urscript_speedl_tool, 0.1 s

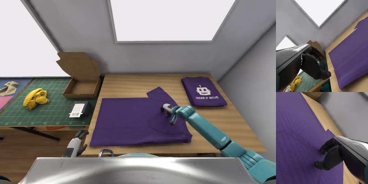R 208 665 307, 1 100 -1, -43 1 90, 38, tips 15 20 124, 21 74 126, 4 74 125. L -296 577 107, 0 87 50, 1 50 -87, 52, tips 15 -14 124, 21 -80 125, 4 -80 125. Base. Head 0 52. Camera 690, 0 79 62, 100 0 0

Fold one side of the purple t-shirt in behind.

speedl(in_tool([0.004, -0.005, 0.002, 0.00, 0.00, 0.00]), a=5) # right
rq_move(128) # right
set_thumb([0.000, 0.000, 0.000]) # right
set_index([0.000, 0.000, 0.000]) # right
set_middle([0.000, 0.000, 0.000]) # right
speedl(in_tool([0.000, 0.000, 0.000, 0.00, 0.00, 0.00]), a=5) # left
rq_move(117) # left
set_thumb([0.000, 0.000, 0.000]) # left
set_index([0.000, 0.000, 0.000]) # left
set_middle([0.000, 0.000, 0.000]) # left
set_base([0.000, 0.000, 0.00])
set_head([0.00, 0.00])
